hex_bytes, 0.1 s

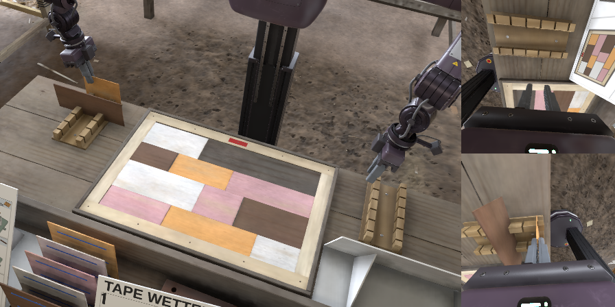R -366 898 1133, 25 96 -8, 33 0 94, 2. L 444 831 739, -19 98 -3, -33 -9 -94, 24. Base. Camera 979, 7 73 68, 100 -9 0

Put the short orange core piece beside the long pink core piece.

77E802797800800800FFF800800800800800800C88800800800
